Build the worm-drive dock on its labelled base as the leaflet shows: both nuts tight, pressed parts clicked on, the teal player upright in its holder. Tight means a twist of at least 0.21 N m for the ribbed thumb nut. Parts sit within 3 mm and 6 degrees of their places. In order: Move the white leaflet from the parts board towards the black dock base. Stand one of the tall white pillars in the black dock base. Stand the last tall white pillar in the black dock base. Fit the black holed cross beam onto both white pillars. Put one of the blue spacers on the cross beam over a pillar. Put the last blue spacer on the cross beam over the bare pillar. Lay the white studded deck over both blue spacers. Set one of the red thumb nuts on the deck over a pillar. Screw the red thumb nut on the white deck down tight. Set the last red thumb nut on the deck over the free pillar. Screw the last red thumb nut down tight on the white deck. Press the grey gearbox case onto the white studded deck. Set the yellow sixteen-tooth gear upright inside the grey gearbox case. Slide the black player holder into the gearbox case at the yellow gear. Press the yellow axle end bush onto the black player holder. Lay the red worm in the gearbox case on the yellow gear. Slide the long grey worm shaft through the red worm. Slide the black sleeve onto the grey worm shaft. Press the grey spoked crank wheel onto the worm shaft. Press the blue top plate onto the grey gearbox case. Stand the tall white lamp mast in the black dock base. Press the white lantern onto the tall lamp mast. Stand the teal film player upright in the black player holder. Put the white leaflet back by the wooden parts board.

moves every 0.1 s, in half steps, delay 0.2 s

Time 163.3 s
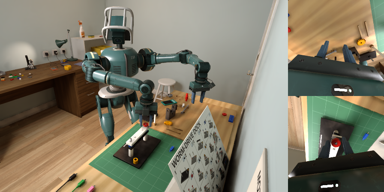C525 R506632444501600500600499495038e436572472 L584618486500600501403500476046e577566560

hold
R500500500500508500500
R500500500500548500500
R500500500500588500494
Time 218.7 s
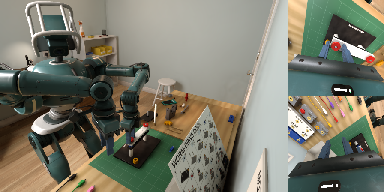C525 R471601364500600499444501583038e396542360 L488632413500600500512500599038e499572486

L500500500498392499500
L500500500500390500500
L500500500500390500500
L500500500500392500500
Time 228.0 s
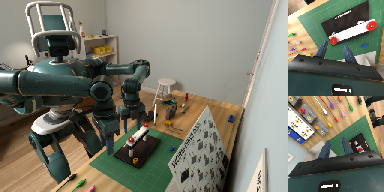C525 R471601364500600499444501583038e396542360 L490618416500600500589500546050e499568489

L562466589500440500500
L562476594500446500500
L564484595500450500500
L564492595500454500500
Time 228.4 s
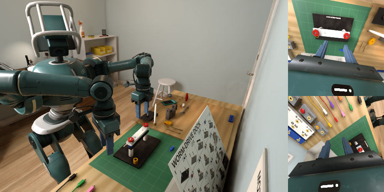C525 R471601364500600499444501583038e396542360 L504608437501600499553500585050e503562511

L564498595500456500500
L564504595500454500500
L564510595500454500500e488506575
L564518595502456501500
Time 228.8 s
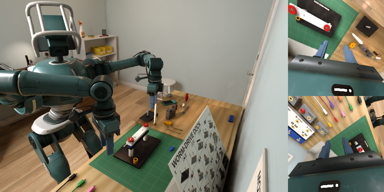C525 R471601364500600499444501583038e396542360 L517607455501600499524501597050e503563526

L564522595501456498500
L563532592501454498500
L562536589500452500500
L559546586500450500500
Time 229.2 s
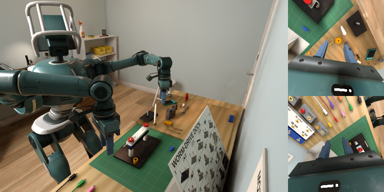C525 R471601364500600499444501583038e396542360 L532613479501600499485501599050e499568546

L556556583500446500500
L550566576500442500500
L543574564501438498500
L529568540501446498500
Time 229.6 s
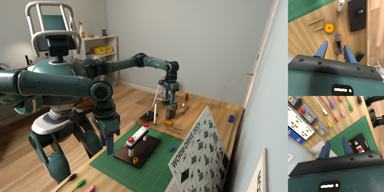C525 R471601364500600499444501583038e396542360 L545625497501600499446501584050e496574554

L516552520500460500500e498510504
L507528509500478500500e500500500
hold
hold
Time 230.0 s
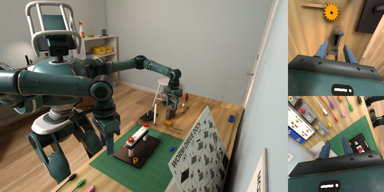C525 R471601364500600499444501583038e396542360 L549636503501600500423501563050e496576556

hold
hold
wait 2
L498520499
L498538499499500502500
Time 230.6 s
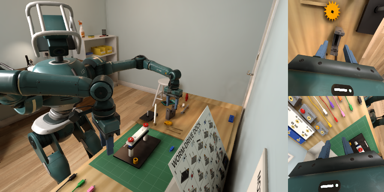C525 R471601364500600499444501583038e396542360 L549636503501600500423501563050e495576556

L498544499
L499540497
L500536500
L500532500
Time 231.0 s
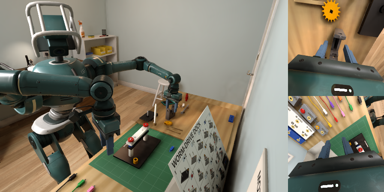C525 R471601364500600499444501583038e396542360 L549644503500600500423500563050e496578555

L500518500
L500506500
hold
L500500500500500500460
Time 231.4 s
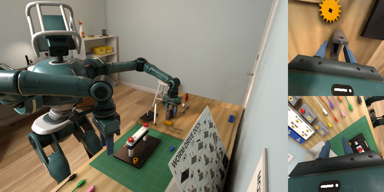C525 R471601364500600499444501583038e396542360 L549649503500600500423500563050e496580555

L500500500500500500460
L500500500500500500460
L500500500500500500461
hold
hold
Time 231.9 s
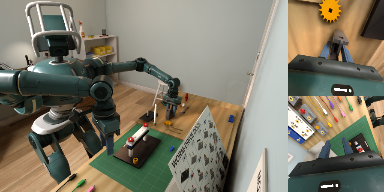C525 R471601364500600499444501583038e396542360 L549649503500600500423500563027e496580555

hold
hold
L500480500
L497460501
L481450503
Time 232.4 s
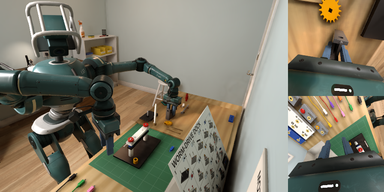C525 R471601364500600499444501583038e396542360 L549648503500600500423500563027e496580555

L461446505500498500500
L434444502500496500500
L412444493499494502500
L404448476
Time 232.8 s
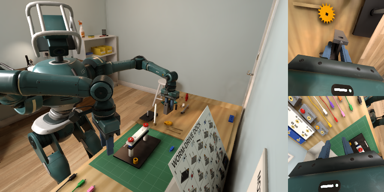C525 R471601364500600499444501583038e396542360 L543638504501600500422501562027e494578559

L404454459499496502500
L407460448502496501500e502480494
L411464438502496501500
L416466427499496502500
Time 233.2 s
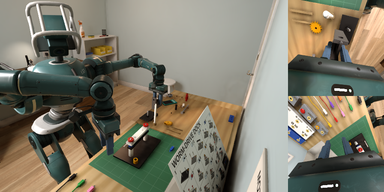C525 R471601364500600499444501583038e396542360 L522627498501600499420501560027e489576565

L421470421499496502500
L427476415499496502500
L434480409499496502500
L444482402
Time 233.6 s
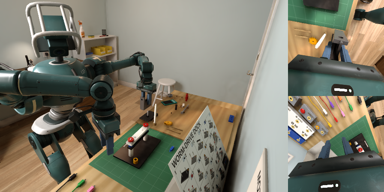C525 R471601364500600499444501583038e396543360 L502619479501600500418501557027e496570554

L452484399500496500500e531468396
L460488394e523468390
L473494391500496500500e515478387
L489500389499496502500e506486388
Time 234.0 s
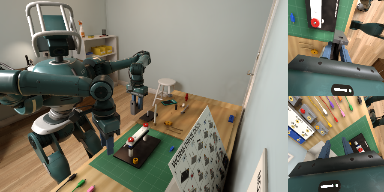C525 R471601364500600499444501583038e396542360 L491616457501600500416501555027e503563531

L506504389497496501500e500496393
L528512403498494499500
L544520423
L534530456498498499500
